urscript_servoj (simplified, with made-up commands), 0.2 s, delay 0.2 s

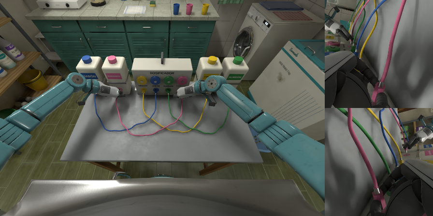R joints 43 26 -46 77 72 -51 -87, 563 -104 42, 55 8 -83, -13 99 0, 3, tips 18 34 106, 18 58 108, 7 46 60. L joints 46 42 -50 69 99 -52 -110, 567 246 42, 54 -8 -83, 15 99 0, 3, tips 18 -34 107, 18 -57 108, 6 -46 61. Torso joints 384. Base. Head 0 56. Camera 115 0 579, 56 0 -83, 0 -100 0
right: servoj([0.7504, 0.4488, -0.8086, 1.3400, 1.2499, -0.8817, -1.5155])
right: rq_move(248)
right: set_thumb([0.018, 0.034, 0.106])
right: set_index([0.018, 0.058, 0.108])
right: set_middle([0.007, 0.046, 0.060])
left: servoj([0.8094, 0.7248, -0.8739, 1.2089, 1.7295, -0.9003, -1.9238])
left: rq_move(246)
left: set_thumb([0.018, -0.034, 0.107])
left: set_index([0.018, -0.057, 0.108])
left: set_middle([0.006, -0.046, 0.061])
set_torso([0.384])
set_base([0.000, 0.000, 0.0000])
set_head([0.0002, 0.9769])

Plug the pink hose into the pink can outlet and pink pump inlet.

right: servoj([0.7550, 0.4409, -0.8095, 1.3253, 1.2512, -0.8805, -1.5219])
right: rq_move(255)
right: set_thumb([0.017, 0.043, 0.101])
right: set_index([0.021, 0.045, 0.100])
right: set_middle([0.007, 0.046, 0.062])
left: servoj([0.8117, 0.7219, -0.8739, 1.2032, 1.7291, -0.9018, -1.9251])
left: rq_move(255)
left: set_thumb([0.018, -0.044, 0.101])
left: set_index([0.021, -0.044, 0.100])
left: set_middle([0.006, -0.045, 0.062])
set_base([0.000, 0.000, 0.0001])
